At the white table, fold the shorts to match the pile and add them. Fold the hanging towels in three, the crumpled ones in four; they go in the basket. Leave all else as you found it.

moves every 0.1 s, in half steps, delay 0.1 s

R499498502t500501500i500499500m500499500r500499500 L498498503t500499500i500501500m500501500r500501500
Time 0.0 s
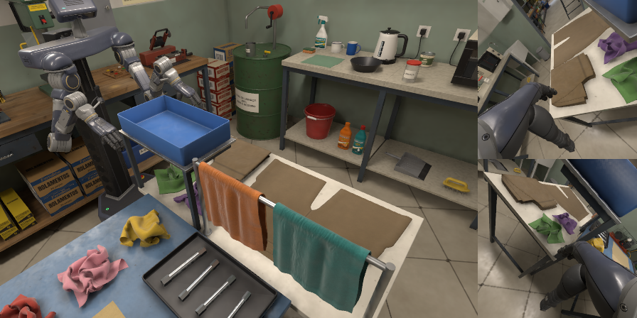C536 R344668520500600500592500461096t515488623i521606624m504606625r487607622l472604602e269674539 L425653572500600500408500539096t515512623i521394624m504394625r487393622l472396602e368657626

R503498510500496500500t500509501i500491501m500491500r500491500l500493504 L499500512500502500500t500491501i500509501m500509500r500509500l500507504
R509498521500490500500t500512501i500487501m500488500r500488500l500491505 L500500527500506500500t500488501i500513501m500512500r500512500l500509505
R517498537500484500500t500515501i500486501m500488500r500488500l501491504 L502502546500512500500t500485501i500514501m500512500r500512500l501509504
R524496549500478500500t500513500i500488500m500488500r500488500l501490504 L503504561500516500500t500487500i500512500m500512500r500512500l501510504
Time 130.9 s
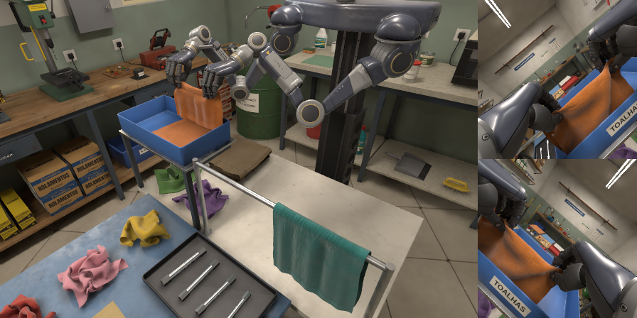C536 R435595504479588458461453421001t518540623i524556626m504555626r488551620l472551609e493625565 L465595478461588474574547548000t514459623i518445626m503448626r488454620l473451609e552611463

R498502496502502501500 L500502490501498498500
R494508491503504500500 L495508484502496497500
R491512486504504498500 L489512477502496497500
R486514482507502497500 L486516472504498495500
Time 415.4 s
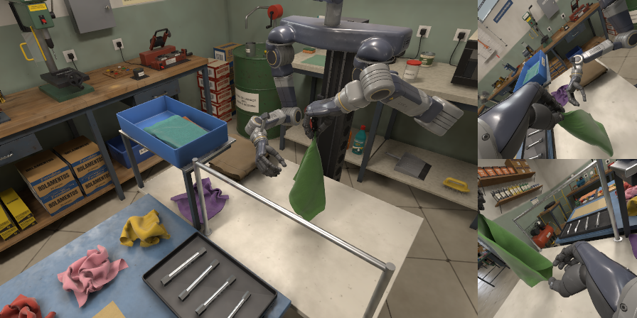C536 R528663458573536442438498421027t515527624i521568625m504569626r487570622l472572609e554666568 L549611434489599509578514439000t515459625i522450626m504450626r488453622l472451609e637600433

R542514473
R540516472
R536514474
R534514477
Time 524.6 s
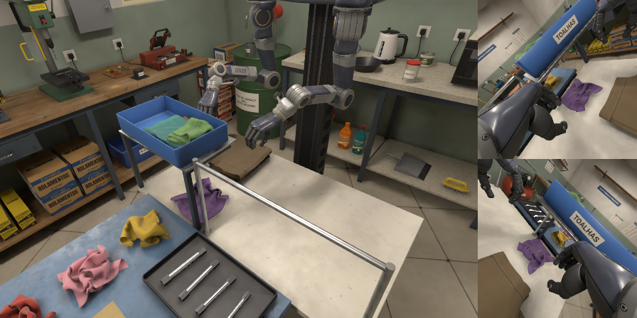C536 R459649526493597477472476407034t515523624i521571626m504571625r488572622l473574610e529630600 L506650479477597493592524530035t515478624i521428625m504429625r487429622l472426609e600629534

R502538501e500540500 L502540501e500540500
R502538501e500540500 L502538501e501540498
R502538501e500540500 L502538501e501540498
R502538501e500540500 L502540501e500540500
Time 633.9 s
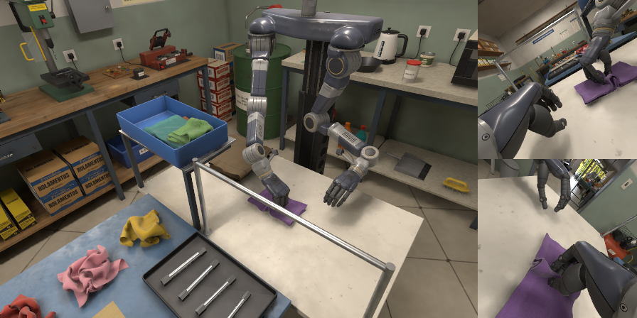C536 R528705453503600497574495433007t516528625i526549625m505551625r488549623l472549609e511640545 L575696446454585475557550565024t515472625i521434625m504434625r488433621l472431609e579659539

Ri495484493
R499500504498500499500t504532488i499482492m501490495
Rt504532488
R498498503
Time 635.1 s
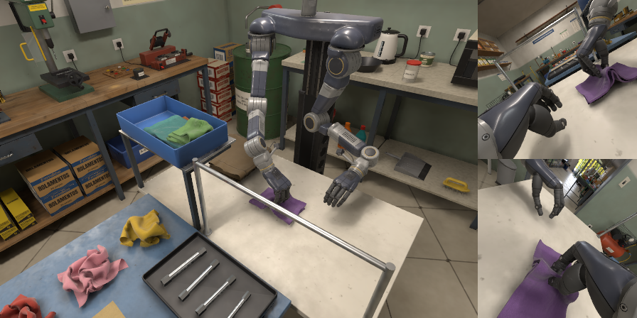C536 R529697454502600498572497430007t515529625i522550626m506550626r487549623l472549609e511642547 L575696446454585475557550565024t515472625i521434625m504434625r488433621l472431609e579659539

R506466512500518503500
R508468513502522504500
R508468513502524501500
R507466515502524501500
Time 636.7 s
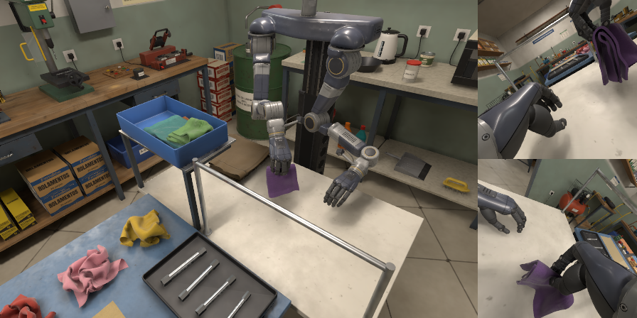C536 R531671463500600500515499401007t513529625i522550626m506551626r487549623l472549609e516651558 L575696446454585475557550565024t515472625i521434625m504434625r488433621l472431609e579659539

hold
hold
hold
hold
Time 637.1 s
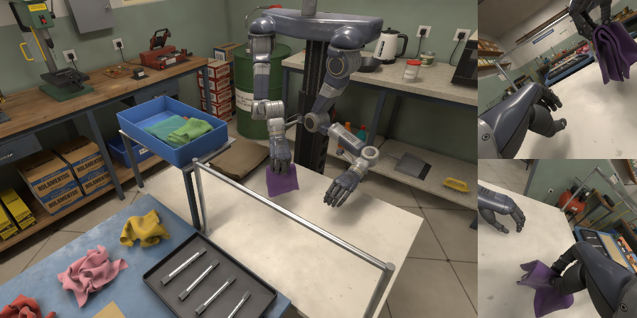C536 R531671463500600500514500401007t513529625i522550626m506551626r487549622l472549609e516651558 L575696446454585475557550565024t515472625i521434625m504434625r488433621l472431609e579659539

hold
hold
hold
hold
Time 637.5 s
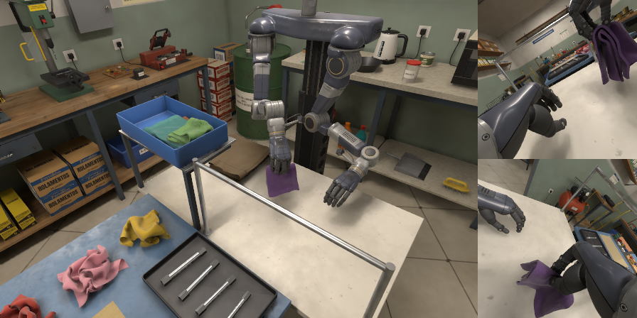C536 R531671463500600500514500401007t513529625i522550626m506551626r487549622l472549609e516651558 L575696446454585475557550565024t515472625i521434625m504434625r488433621l472431609e579659539

hold
hold
hold
hold
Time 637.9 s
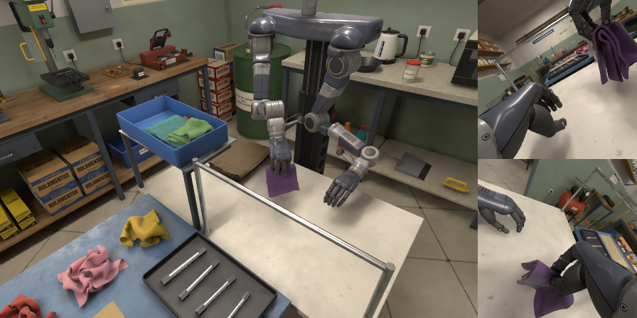C536 R531671463500600500514500401007t513529625i522550626m506551626r487549622l472549609e516651558 L575696446454585475557550565024t515472625i521434625m504434625r488433621l472431609e579659539

hold
hold
R497490508498504499500 L500496503
R494478515498508499500 L500492503501498498500
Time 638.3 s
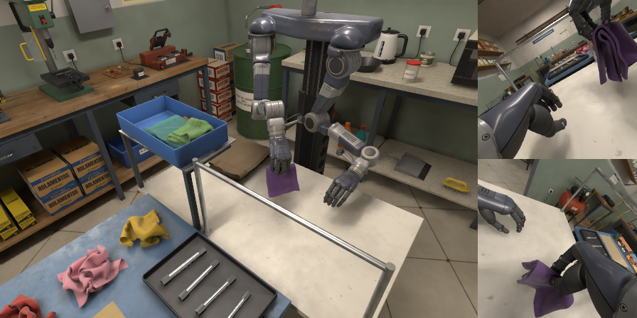C536 R531671463500600500514500401007t513529625i522550626m506551626r487549622l472549609e516651558 L575696446454585475557550565024t515472625i521434625m504434625r488433621l472431609e579659539

R488466523497514500500 L500490503
R483460527497516500500 L500488503501496498500
R481454530497518500500 L502488504
R479450532497518500500 L502488504502496501500
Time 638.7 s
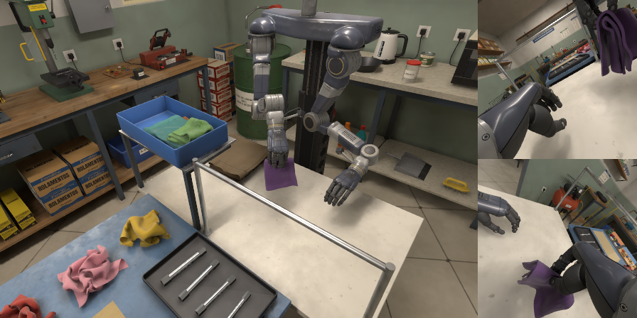C536 R528664467500600498505498400007t513529625i522550626m506551626r487549622l472549609e516652560 L575694446455586475557549566024t515472625i521434625m504434625r488433621l472431609e579658540

R478450531497518500500 L500488503502496501500
R477450532497518500500 L500486503501496498500
R477450532497518500500 L500486503501496498500
R475450531497518500500 L502486504503496500500
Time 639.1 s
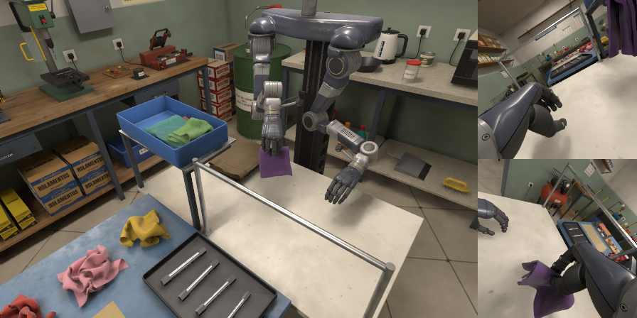C536 R524653473499600496492496400007t512529625i522550626m506551626r487549623l472549609e516652560 L575691446456586475555548568024t515472625i521434625m504434625r488433621l472431609e578658541

R474450528497516500500 L503486502
R474450528497516500500 L503488502501498498500
R473452530497516500500 L502488501
R473452530497514500500 L500486503500498500500
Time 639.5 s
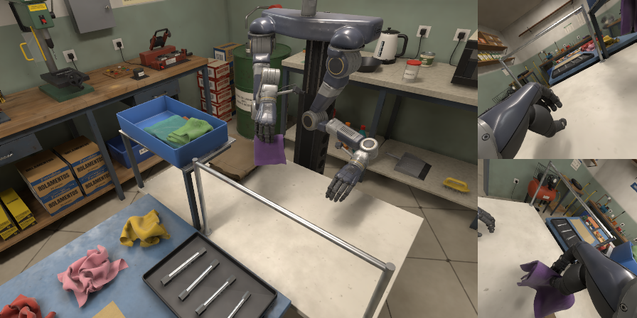C536 R518643479499600493479493402007t512529625i523550626m506551626r487549623l472549609e515651558 L576689446457587475554547570024t515472625i521434625m504434625r488433621l472431609e577658541

R472452529497512500500 L502486504
R472454529497512500500 L502488504501500498500
R470452528498512503500 L503488502
R470452528498512503500 L502488501503500500500
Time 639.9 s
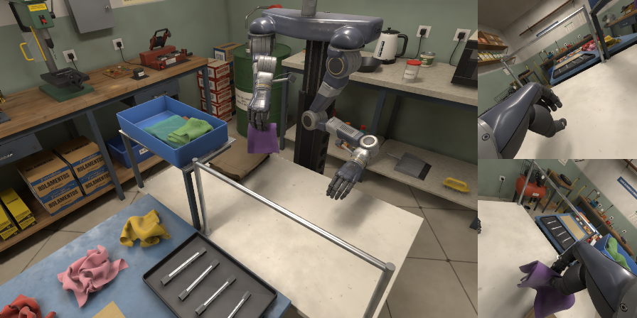C536 R512632485498600491469491405007t512529625i523550626m506551626r487549623l472549609e514649555 L576686446458587475553546571024t515472625i521434625m504434625r488433621l472431609e577658542

R468452527497512500500 L503488502
R467452525497510500500e504478471 L502486504501500498500
R469456522496508502500e552478469 L502488504
R475462521499508502500e583476471 L500490503
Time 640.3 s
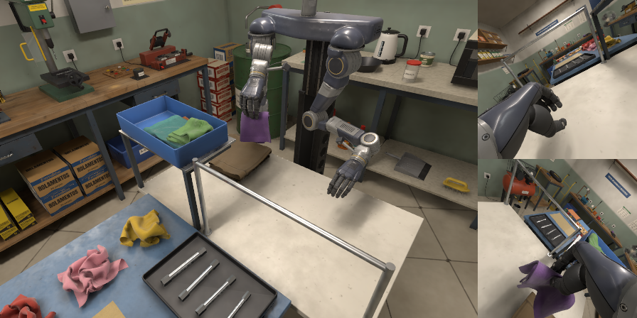C536 R505622490496599489462488408007t511529625i523550626m506551626r487549623l472549609e513645549 L576684446459588476554544572024t515472625i521434625m504434625r488433621l472431609e578658541

R478466521499508502500e577470472 L503490502
R472462522498508503500e564462470 L503488502501500498500
R465458524498508503500e555454465 L502488501
R462454525497510500500e540448465 L500488503
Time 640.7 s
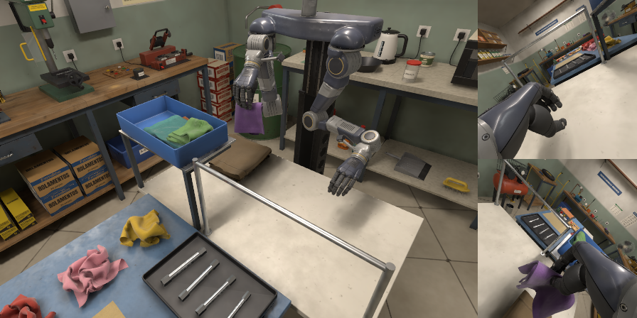C536 R499614494494599488457486411007t511529625i523550626m506551626r487549623l472549609e529638542 L577682447459588477554544572024t515472625i521434625m504434625r488433621l472431609e578658541

R461454523496510502500e526448467 L502488504500502500500
R461456523498510503500e518450468 L502486504501502498500
R462456522498510503500e517448470 L503488502
R462458522495508504500e519444474 L500488503
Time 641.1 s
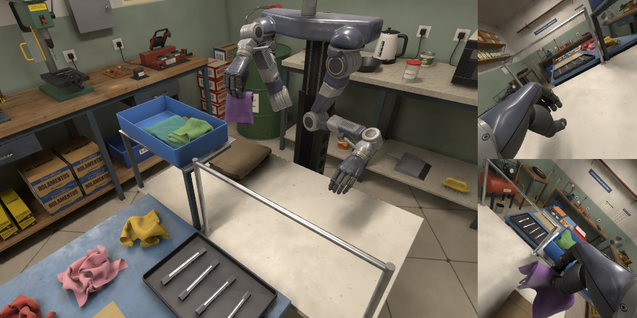C536 R490604499492599486451484414007t511529625i523550626m506551627r487549623l472549609e535626535 L577679447460589478555543572024t515472625i521434625m504434625r488433621l472431609e579658540

R462460522495508504500e519444477 L502488504501500498500
R462462522495510504500e510446480 L502488504
R460462521495510504500e504448481 L502488504503500500500
R455462517494510505500e507444483 L502488501
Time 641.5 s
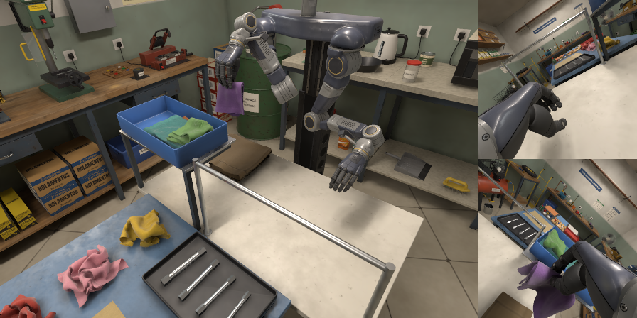C536 R482596503489598483446480418007t511529625i523550626m506551627r487549623l472549609e539614530 L578677447461589479555542572024t515472625i521434625m504434625r488433621l472431609e579659540

R452460515493510507500e512440487 L502488501
R449460512491510509500e513438489 L502490504501500498500
R446462510489510509500e509444491 L502490504
R444464506489508509500e488462489 L502490504
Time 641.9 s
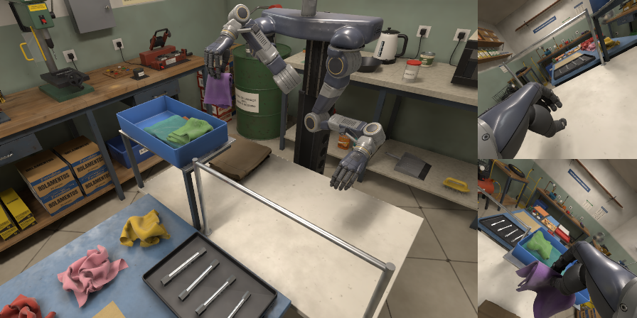C536 R471587506484596479441474423007t511529625i523550626m506551627r486549623l472549609e541601526 L578675447461590480556540573024t515472625i521434625m504434625r488433621l472431609e580659539

R444466502487508511500e473478490 L503490502501502498500
R444472496487508511500 L502490501
R447478491487506511500 L502488501501500498500
R451486489487504511500 L502488504
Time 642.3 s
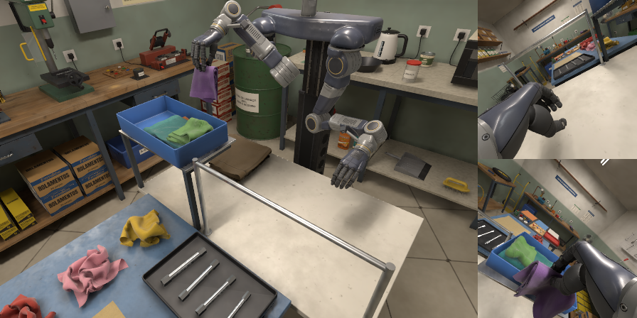C536 R458580505476593472439463430007t511529625i523550626m506551627r486549623l472549609e536594524 L579673447462590481557539573024t515472625i521434625m504434625r488433621l472431609e581659538

R456494486487502511500 L502490504501500498500
R456498478487502511500e474526498 L503490502
R456500473487502511500 L503488502501500498500
R453500469487500511500 L503488502
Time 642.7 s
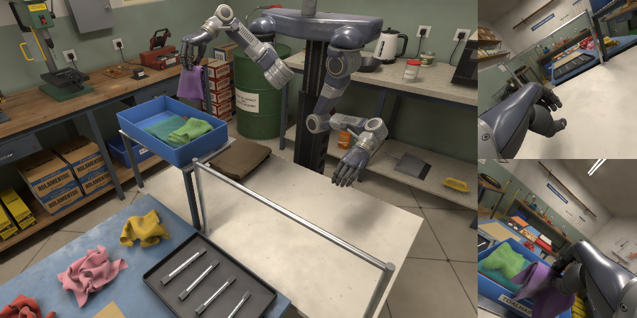C536 R447578501468588465441453434007t511529625i523550626m506551627r486549623l472549609e530597523 L579671447463591482557538573024t515472625i521434625m504434625r488433621l472431609e582660537

R453500466487500511500 L500488503501502498500
R453500463487500511500 L500490503
R454500462487500511500 L503490502501500498500
R457502461490502510500e482512502 L503492502504500498500
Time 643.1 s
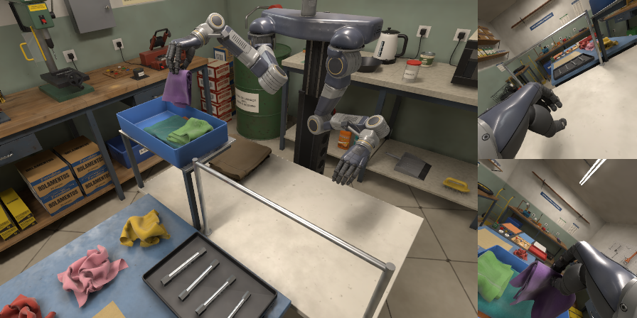C536 R436578492462582457445443439006t511530625i523550626m506552627r486549623l472549609e525601523 L579669447464592483558536573024t515472625i521434625m504434625r488433621l472431609e583660536

R459504461493502507500e484510501 L502492504
R462508460493500507500e482510502
R464512461494500505500 L502494501
R464514464494500505500 L502494501501500498500
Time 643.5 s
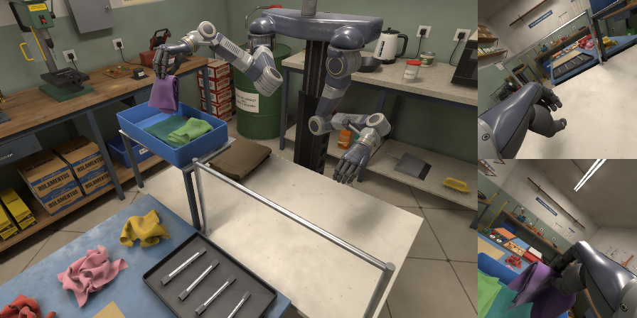C536 R427579483457577453448437442006t511530625i523551626m506552627r486549623l472549609e521603523 L580668447465592485558534574024t515472625i521434625m504434625r488433621l472431609e584660534

R469514468
R476514475496500502500 L500496503
R483508483
R492502494
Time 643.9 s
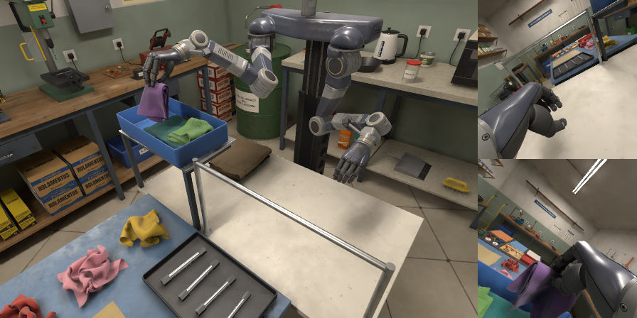C536 R420583475456575451450434444006t511530625i523551626m506552627r486549623l472549609e516605524 L580667447465593485558533574024t515472625i521434625m504434625r488433621l472431609e585661534

hold
R502498504499500502500
hold
hold
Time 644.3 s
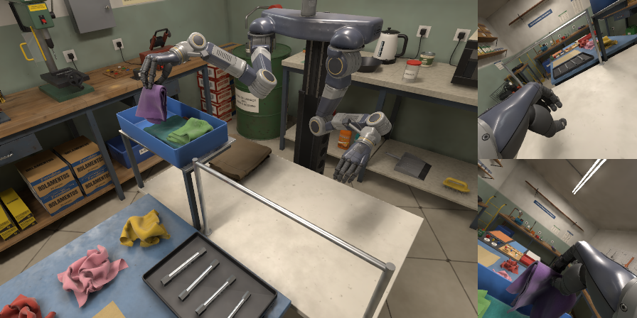C536 R419583474456575450450434444006t511530625i523551626m506552627r486549623l472549609e515605524 L580667447465593485558534574024t515472625i521434625m504434625r488433621l472431609e585661534

hold
hold
hold
hold
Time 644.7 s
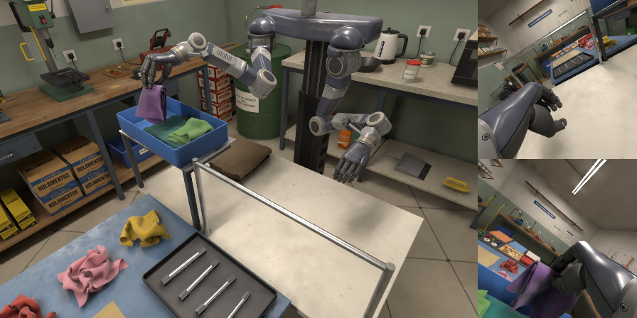C536 R419583474455575450450433444006t511530625i523551626m506552627r486549623l472549609e515606524 L580667447465593485558533574024t515472625i521434625m504434625r488433621l472431609e585661534

hold
hold
hold
hold
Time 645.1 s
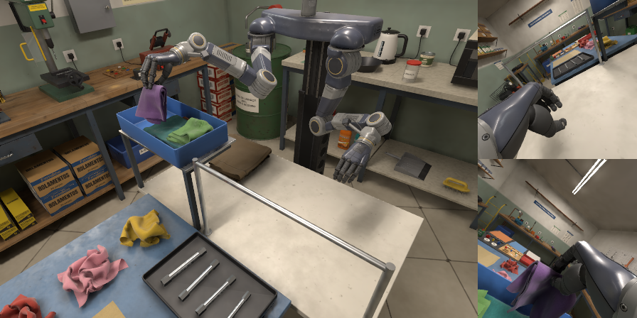C536 R419583474455575450450433444006t511530625i523551626m506552627r486549623l472549609e515606524 L580667447465593485558533574024t515472625i521434625m504434625r488433621l472431609e585661534

hold
hold
R497500500496500502500
R494502498494498505500
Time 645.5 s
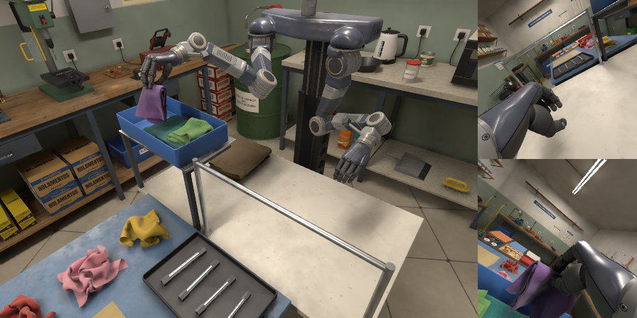C536 R419583474455575450450433444006t511530625i523551626m506552627r486549623l472549609e515605524 L580667447465593485558533574024t515472625i521434625m504434625r488433621l472431609e585661534

R492506494493496507500
R491508491490494507500
R490510490489494509500
R490510490489494509500e490520507
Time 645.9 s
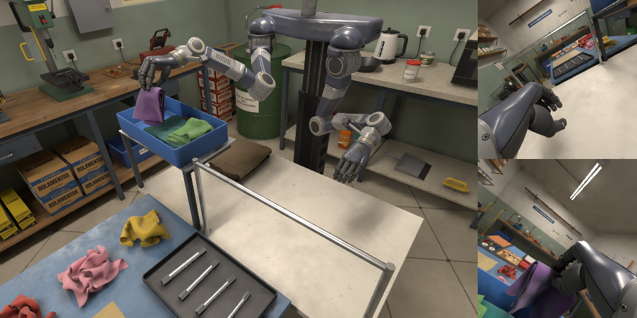C536 R417584471454570445455428447006t512530625i523551626m506552627r486549623l472549609e514609525 L580667447465593485558533574024t515472625i521434625m504434625r488433621l472431609e585661534

R489510487489492509500e487518508
R488512489490492507500
R487514491491492506500
R488516489491490506500m498488494
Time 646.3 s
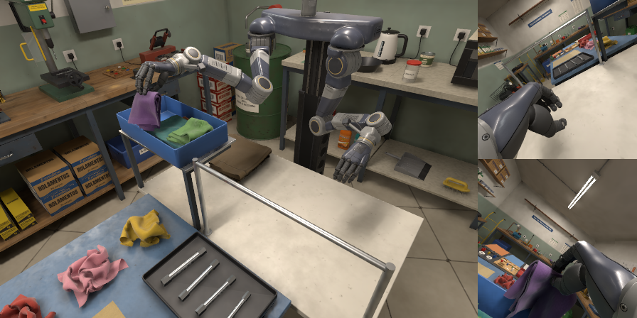C536 R414587468453563438462422450006t512531624i523552626m506552627r486549623l472549609e511613527 L580667447465593485558534574024t515472625i521434625m504434625r488433621l472431609e585661534

R492516494491494506500
R497516500492496504500
R504514508495498504500
R511514513
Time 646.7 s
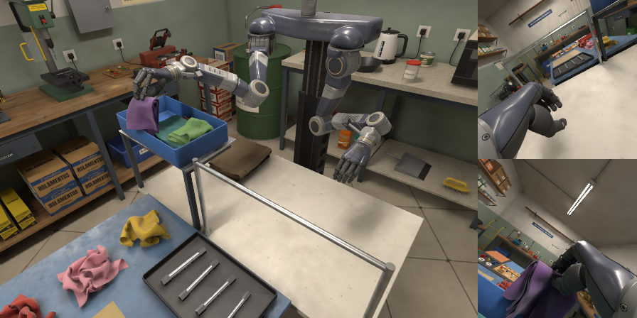C536 R412591466454557432468418453006t512531624i523552626m502552627r487549623l472549609e508618530 L580667447465593485558533574024t515472625i521434625m504434625r488433621l472431609e585661534

R515512516
R514508518
R514506518500502500500
R516504519501504498500
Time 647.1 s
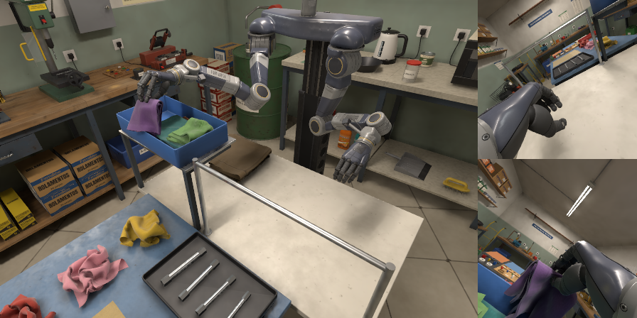C536 R415593469454556432469417453006t512531624i523552626m502552627r487549623l472549609e510622531 L580667447465593485558533574024t515472625i521434625m504434625r488433621l472431609e585661534

R516504519
R516504519502502497500e517500497
R514506518505502496500e515496496
R511504515505502496500
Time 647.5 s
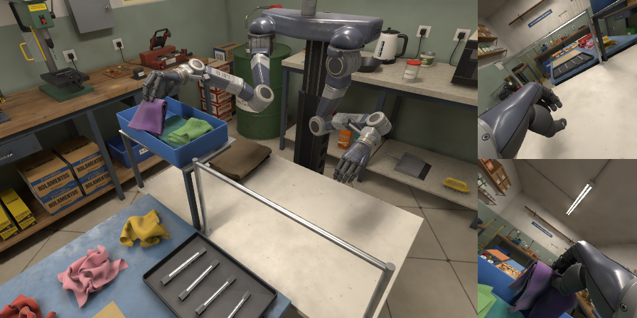C536 R418595472453558433467418453006t512531624i523552626m502552627r487549623l472549609e514624532 L580667447465593485558533574024t515472625i521434625m504434625r488433621l472431609e585661534

R509504511505502496500
R507504510
hold
Rt506531489
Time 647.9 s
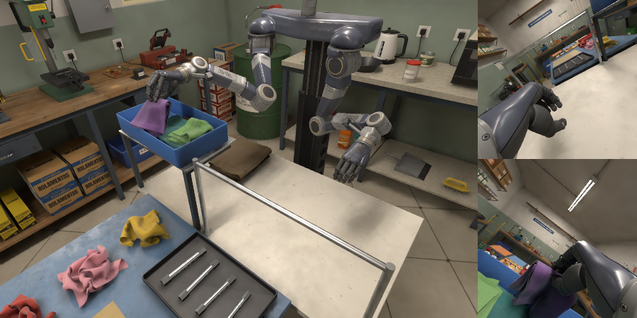C536 R420596474454561436464421450006t512531624i523552626m502551627r487549623l472549609e517624531 L580667447465593485558533574024t515472625i521434625m504434625r488433621l472431609e585661534

hold
hold
Rm503488494
hold
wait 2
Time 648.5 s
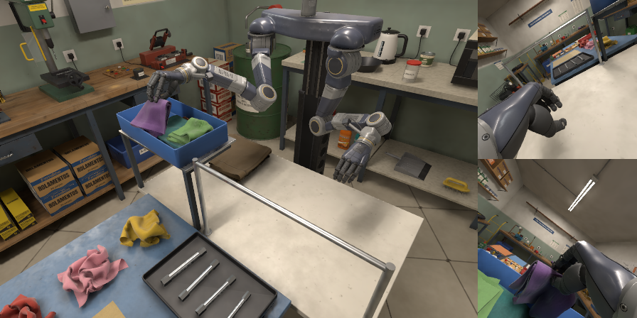C536 R420596475454561436464421450006t512531625i523552626m502551627r487549623l472549609e517624532 L580667447465593485558533574024t515472625i521434625m504434625r488433621l472431609e585661534

R504500505501502498500
R506504509502502497500
R509506511504502498500
R509510514505502496500
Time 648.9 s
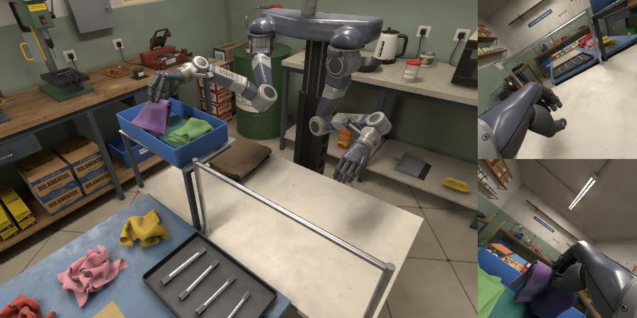C536 R421597475454563437463422449006t512531625i523552626m502551627r487549623l472549609e517624531 L580667447465593485558533574024t515472625i521434625m504434625r488433621l472431609e585661534

R511512515506504495500
R511512515506504495500
R512512514506504495500
R511512515507504493500
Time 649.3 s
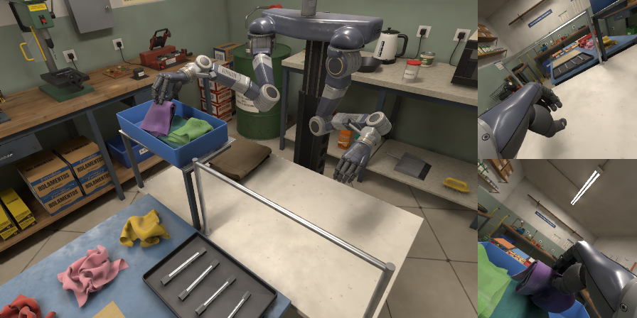C536 R423600478455568442459426447006t512530625i523551626m502551627r487549622l472549609e520624532 L580667447465593485558533574024t515472625i521434625m504434625r488433621l472431609e585661534

R512514514507504493500
R512514514507504493500
R509514514509504494500
R509514514509502494500e512492497
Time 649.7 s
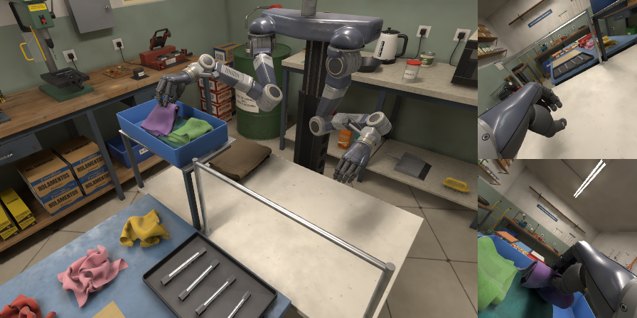C536 R426603481457573447453432444006t512530625i523551626m502551627r487549622l472549609e523624532 L580667447465593485558533574024t515472625i521434625m504434625r488433621l472431609e585661534

R511516513507502493500t506532488
R509516511509504491500
R509514511509504491500
R509512511507504493500
